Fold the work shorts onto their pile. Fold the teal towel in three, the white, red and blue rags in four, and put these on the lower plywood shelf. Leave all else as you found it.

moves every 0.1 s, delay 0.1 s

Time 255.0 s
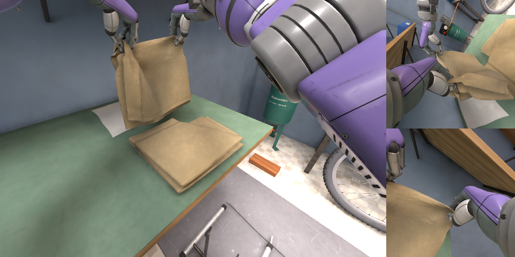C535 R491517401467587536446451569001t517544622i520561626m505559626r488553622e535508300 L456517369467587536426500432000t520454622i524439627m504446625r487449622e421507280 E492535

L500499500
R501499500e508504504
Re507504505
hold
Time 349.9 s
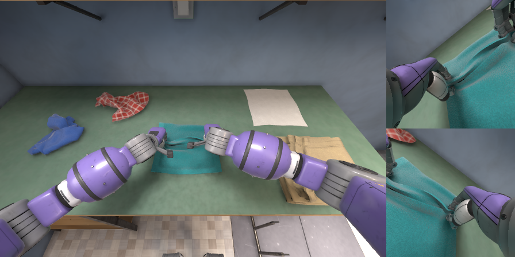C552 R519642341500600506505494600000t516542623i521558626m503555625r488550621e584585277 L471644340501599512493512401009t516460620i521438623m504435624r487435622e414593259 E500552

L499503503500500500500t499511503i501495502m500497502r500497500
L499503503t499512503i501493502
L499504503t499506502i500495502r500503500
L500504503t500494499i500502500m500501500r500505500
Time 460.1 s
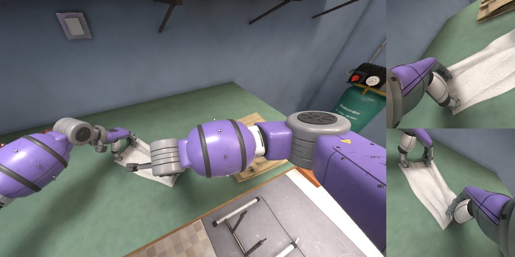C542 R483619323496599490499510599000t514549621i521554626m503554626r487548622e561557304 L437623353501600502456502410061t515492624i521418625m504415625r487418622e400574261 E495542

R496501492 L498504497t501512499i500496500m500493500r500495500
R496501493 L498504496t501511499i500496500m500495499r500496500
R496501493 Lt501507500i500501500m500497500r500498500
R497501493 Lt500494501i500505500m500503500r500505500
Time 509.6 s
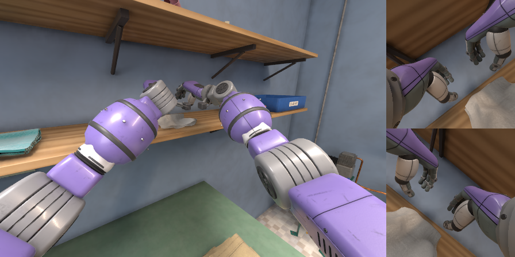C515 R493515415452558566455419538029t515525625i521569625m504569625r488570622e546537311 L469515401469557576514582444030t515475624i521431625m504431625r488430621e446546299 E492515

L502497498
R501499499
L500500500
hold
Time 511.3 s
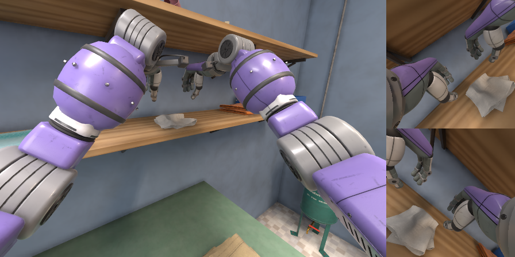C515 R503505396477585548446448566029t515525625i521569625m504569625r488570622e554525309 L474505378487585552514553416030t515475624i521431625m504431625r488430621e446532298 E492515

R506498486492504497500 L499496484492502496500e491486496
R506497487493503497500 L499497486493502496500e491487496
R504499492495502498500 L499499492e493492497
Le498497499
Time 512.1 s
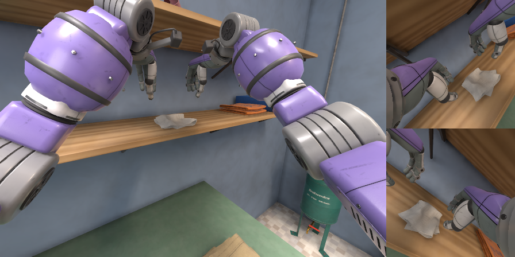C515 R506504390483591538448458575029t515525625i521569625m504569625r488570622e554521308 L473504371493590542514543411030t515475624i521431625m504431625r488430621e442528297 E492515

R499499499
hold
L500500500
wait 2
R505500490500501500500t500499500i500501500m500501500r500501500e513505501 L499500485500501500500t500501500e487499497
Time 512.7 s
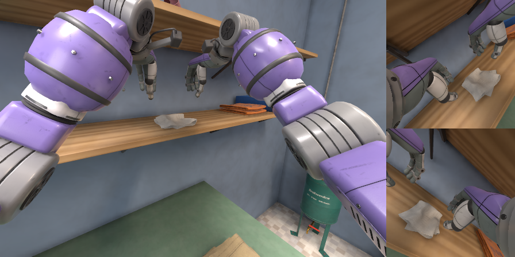C515 R506504390483591539448458575029t515525625i521569625m504569625r488570622e554521308 L473504371493590543514543411030t515475624i521431625m504431625r488430621e442527297 E492515

R509500480500502500500 L499500470500503501500i500499500m500499500r500499500e475498494
R512501476501502500500 L498500463500503501500e470496491
R512503475500502499500t500499500i500501500m500501500r500501500 L498502463500503500500t500501500m500499500e474498492
R513503475500503499500 L498503463500503500500e477500492
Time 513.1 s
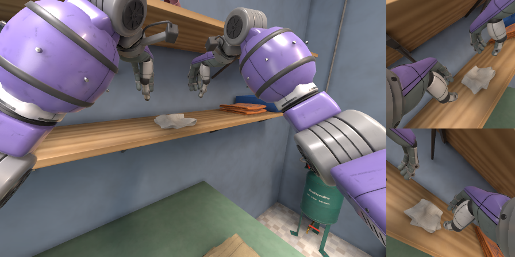C515 R509504382484590540450458575031t515524625i521570625m504570625r488571622e564527309 L473504359493590544510544411031t515476624i521430625m504430625r487429621e431527294 E492515

R513505475500503500500t500499500i500501500m500501500r500501500 L498504463500504501500t500501500i500499500m500499500r500499500e476498490
R514504473500503500500 L497504463500504501500e473492486
R514506472500503500500t500498500i500501500m500501500r500501500 L495505463500504501500t500502500i500499500m500499500e470491483
R514506472500503500500 L493506464500504501500e470491481
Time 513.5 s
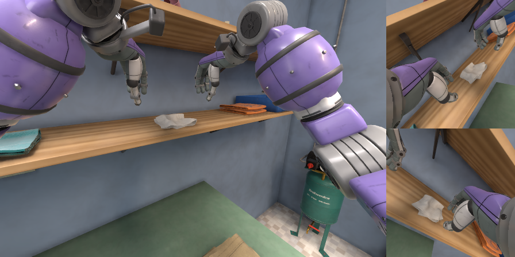C515 R515506371486590542453457577033t515523624i521571625m504571625r487572622e573532307 L472506344495589545505545411033t515477624i521429625m504429625r487428621e420525289 E492515

R515508473500503500500i500501500m500501500r500501500 L491507466500504501500i500499500m500499500r500499500e471491479
R516509472499503499500m500501500 L489508470500504501500e468492475
R516510472499503499500t501499500i500501500m500502500r500501500 L487509475500504501500t500501500i500498500m500498500r500498500e469495474
R518514471499503499500i500501500r500501500 L483514478499504501500i500499500e468497470
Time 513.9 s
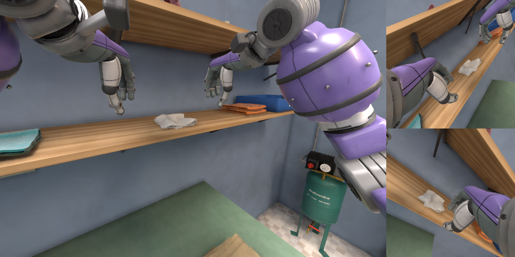C515 R522509359489590543457457579035t514522624i521572625m504572625r487573622e582536305 L467509330496588547499547412035t515478624i521428625m504428625r487427621e406522279 E492515

R519519469500503499500t500498500i500502500r500502500 L480519480498503501500t500502500i500498500m500498500e468504470
R520525468499502499500m500501500 L479525481497503502500i500499500r500499500
R521531468499502500500t500498500i500502500m500501500r500502500 L479530481498503502500t501502500i500498500m500499500r500499500
R521536470499502500500m500501500 L480536483498503502500i500499500r500499500
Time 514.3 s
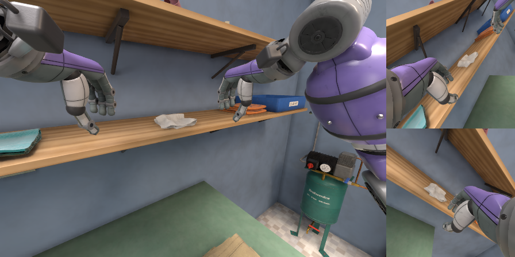C515 R530518345491590543460457581039t515520624i521574625m504574625r487575622e593544299 L459518322496589545493545411039t514480624i521426625m504426625r487426621e394527267 E492515

R520541470498502499500t500498500i500501500m500502500r500501500 L480540483498503502500t500502500i500499500m500499500r500498500
R517541474498502499500i500501500r500501500 L482541485498503502500m500499500
R515543478499502499500t500498500i500501500r500501500 L484543487497503502500t500502500i500499500m500498500
R510541484499502499500i500501500m500501500r500501500 L488538491497503501500r500499500
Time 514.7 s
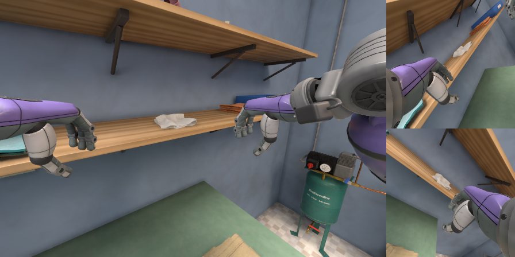C515 R537533334493590543462458582042t515518624i521575625m504576625r487576622e603552291 L452533316495590544489543410042t515482624i521425625m504425625r487424621e386536257 E492515

R507538490 L493524496498502501500i500499500
R503523495 L497509499
R502509499499500499500
hold
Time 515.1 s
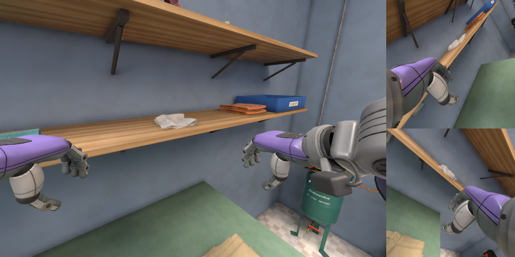C515 R540548329494590542463459583044t515517624i521576625m504576626r487576622e611559280 L448544313495591542486541410044t515483624i521424625m504424625r487423621e381541248 E492515

hold
hold
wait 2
R501500501
hold
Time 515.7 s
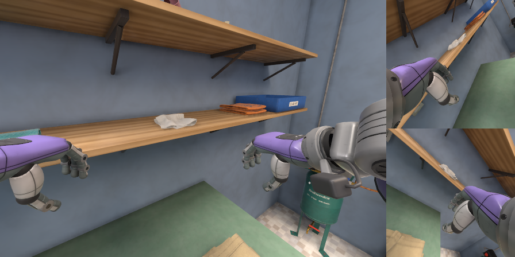C515 R540548329495591542463459584044t515517624i521576625m504576626r487576622e611559280 L448544313495591541486540410044t515483624i521424625m504424625r487423621e381541248 E492515

hold
hold
R500504501 L500503501e502506505
R499512502499500500500e501509503 L500512504498500500500e507534525
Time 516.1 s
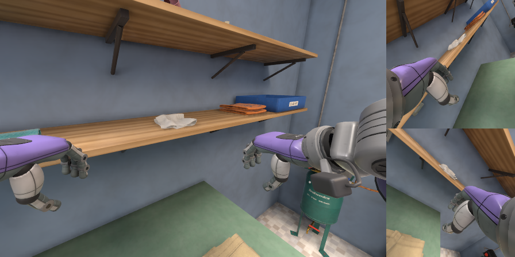C515 R540548329495591542463459584044t515517624i521576625m504576626r487577622e612560280 L448544313495591542486541410044t515483624i521424625m504424625r487423621e382542249 E492515

R499521502e500519507 L499529508496500499500e508550530
R500526502499500500500e499526509 L498546511493500499500e504549519
R500533503498500500500e500530506 L497554510493500499500e499541508
R499536504497500500500e500530505 L498548508494500499500e499535505
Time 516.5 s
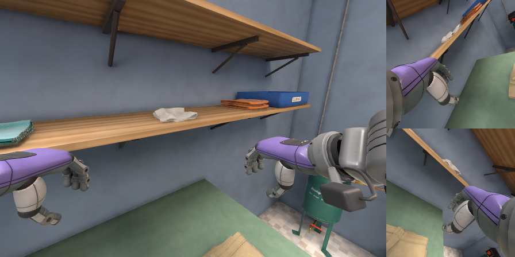C515 R541551325495592539463462585044t515517624i521576625m504576626r487577622e613560277 L448552311496594533486533407044t515483624i521424625m504424625r487423621e384552251 E492515

R499539505495500499500e499531505 L499543506495500499500e499533506
R500535505496500499500e498528505 L500535505496500500500e500528506
R499536505496500499500e499528503 L500536504496500500500e500528505
R499528503497500500500e499524505 L500528503497500500500e500524506
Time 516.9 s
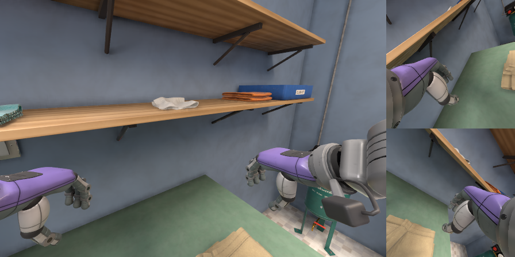C515 R541557323496594533462468587044t515517624i521576625m504576626r487577622e613563274 L449559309497596527486526404044t515483624i521424625m504424625r487423621e384555249 E492515

R500515501e498516507 L500514501e501516507
hold
hold
hold
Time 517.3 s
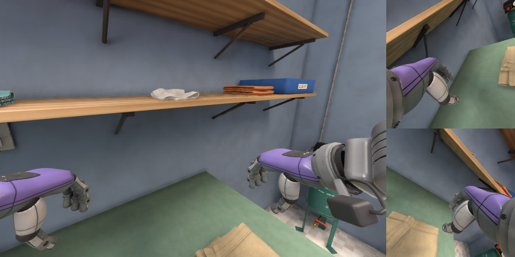C515 R541555322496594532463468587044t515517624i521576625m504576626r487577622e612562275 L449557308497597526486525404044t515483624i521424625m504424625r487423621e385554250 E492515

hold
hold
B499501501
B497505504
B495510508
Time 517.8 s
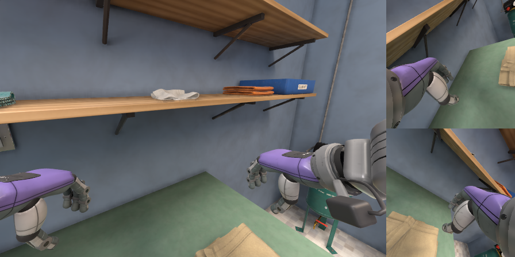C515 R541555322496595532463469587044t515517624i521576625m504576626r487577622e612562274 L449558308497597525486525404044t515483624i521424625m504424625r487423621e384554250 E492515

L498501499 B492515511
B489520514
B486524518
B484528521
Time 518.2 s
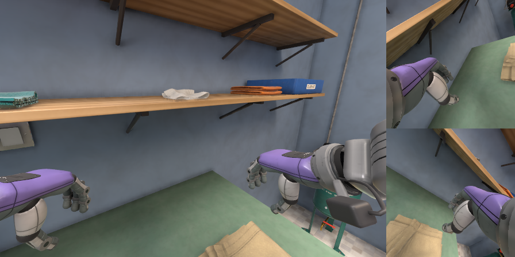C515 R541556322496595532463469587044t515517624i521576625m504576626r487577622e610562274 L449558308497597525486525404044t515483624i521424625m504424625r487423621e383554248 E492515

B483531523
R499500500 B481533525
B480535526
B479536527
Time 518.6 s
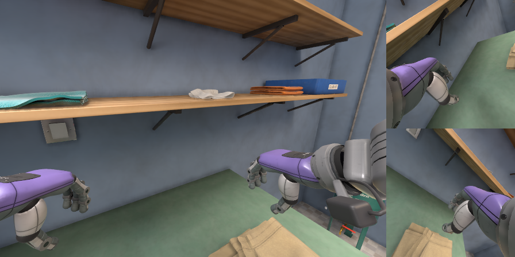C515 R541555322496595532463469587044t515517624i521576625m504576626r487577622e610562274 L449558308497597525486525404044t515483624i521424625m504424625r487423621e382554247 E492515

B479537528
B479537529
B480536527
B481534526
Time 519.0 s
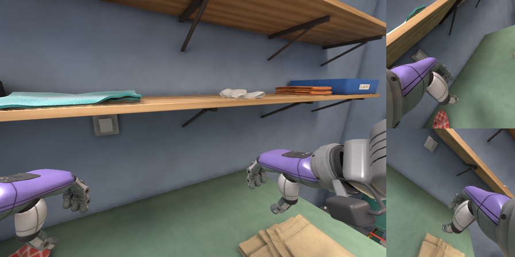C515 R541555322496595532463469587044t515517624i521576625m504576626r487577622e610562274 L449558308497597526486525404044t515483624i521424625m504424625r487423621e382554247 E492515

B482531524
B483529523
B485526520
B487523517
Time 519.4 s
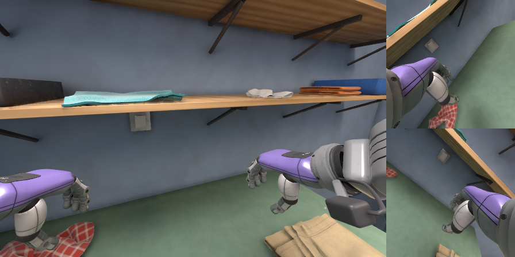C515 R541555322496595532463469587044t515517624i521576625m504576626r487577622e611562275 L449558308497597526486525404044t515483624i521424625m504424625r487423621e383554248 E492515

B490519513
B493513510
L501500501 B496508506
hold
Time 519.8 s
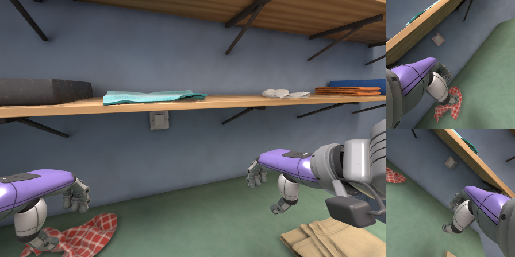C515 R541555322496595532463469587044t515517624i521576625m504576626r487577622e613562275 L449558308497597526486525404044t515483624i521424625m504424625r487423621e385554250 E492515

B499501501
hold
B499502502
B499503502
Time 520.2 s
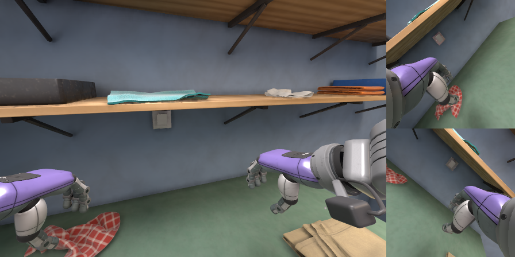C515 R541555322496595532463469587044t515517624i521576625m504576626r487577622e612562275 L449558308497597525486525404044t515483624i521424625m504424625r487423621e384554250 E492515

B498504503
B497505503
B497506504
B497506504
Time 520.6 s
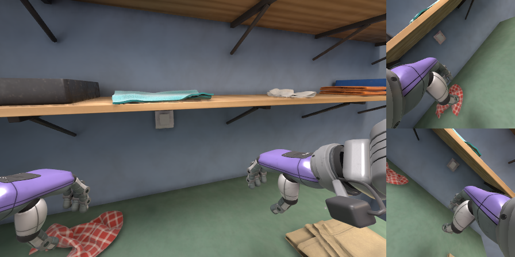C515 R541556322496595532463469587044t515517624i521576625m504576626r487577622e612562274 L449558308497597525486525404044t515483624i521424625m504424625r487423621e384554250 E492515

B496507505
B496507505
B496508506
B496508506
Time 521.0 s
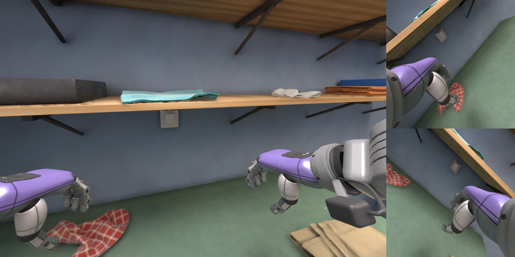C515 R541555322496595532463469587044t515517624i521576625m504576626r487577622e612562275 L449558308497597526486525404044t515483624i521424625m504424625r487423621e384554249 E492515

B495508506
B495509507
B495509507
B495509507
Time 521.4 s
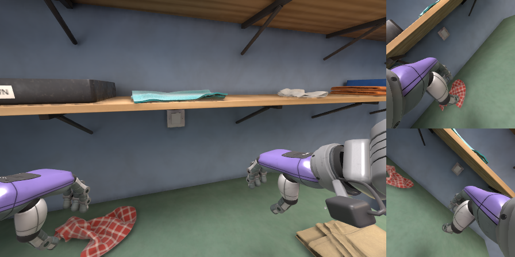C515 R541555322496595532463469587044t515517624i521576625m504576626r487577622e612562275 L449558308497597526486525404044t515483624i521424625m504424625r487423621e384554249 E492515

B495510507
B495510507
B495509507
B495509507
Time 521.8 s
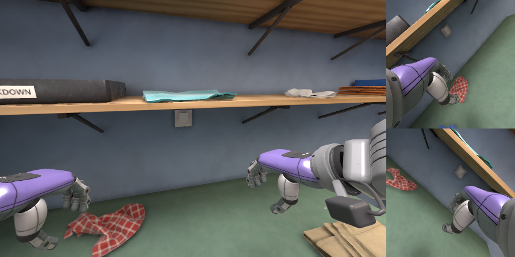C515 R541555322496595532463469587044t515517624i521576625m504576626r487577622e612562275 L449558308497597525486525404044t515483624i521424625m504424625r487423621e384554249 E492515

B494509507
B495509507
B495509507
B495509507
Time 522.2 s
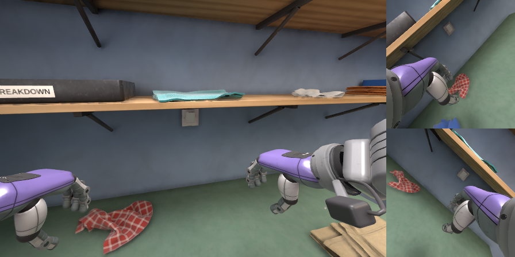C515 R541555322496595532463469587044t515517624i521576625m504576626r487577622e613562275 L449558308497597525486525404044t515483624i521424625m504424625r487423621e384554250 E492515

B496508506
B496507505
B496507505
B497507505
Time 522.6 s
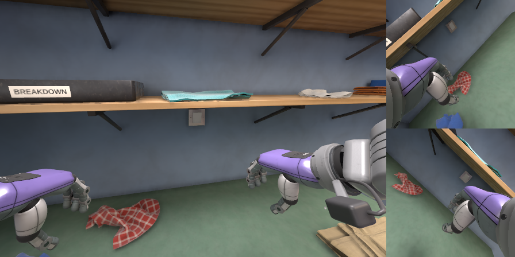C515 R541555322496595532463469587044t515517624i521576625m504576626r487577622e612562274 L449558308497597525486525404044t515483624i521424625m504424625r487423621e384554249 E492515

B497506504
B497505504
B497504503
B498503503
